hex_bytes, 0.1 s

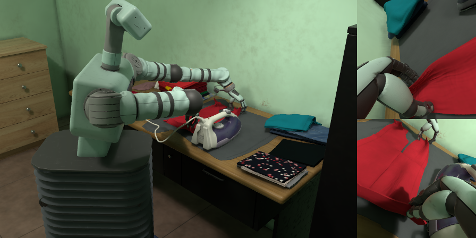R 46 736 1497, -16 98 15, 87 7 48, 0, tips 12 36 105, 19 44 106, 4 40 105. L 306 772 1749, 1 100 4, -88 -1 47, 38, tips 13 -14 104, 17 -64 105, 3 -65 105. Camera 788, 0 42 91, 100 1 0

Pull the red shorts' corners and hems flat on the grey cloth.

800800800800800800FFF8008008008008008008008008007FE8047B780080080092F800800800800800800800800800
